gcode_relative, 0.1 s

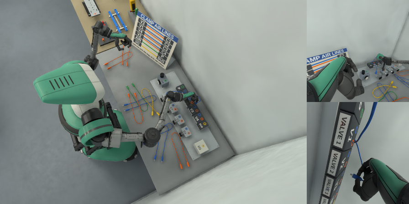R 719 -233 116, 43 -82 -38, 89 46 0, 0, tips 17 35 107, 18 56 109, 7 45 63, -10 44 55, -22 42 51. L 409 258 326, 9 -70 -71, -98 8 -20, 13, tips 17 -27 106, 17 -67 108, 7 -43 74, -10 -41 66, -22 -39 60. Base. Camera 222 -551 1425, 16 33 -93, 90 -43 0

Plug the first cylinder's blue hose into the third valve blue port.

T1 G91 G1 X0.2 Y0.5 Z-0.2 A0.0 B0.1 C0.6 S0.4
T1 M100 (thumb) -0.2 -2.4 2.4
T1 M100 (index) -0.9 1.9 2.5
T2 G91 G1 X0.0 Y0.0 Z0.0 A0.0 B0.0 C0.0 S13.1
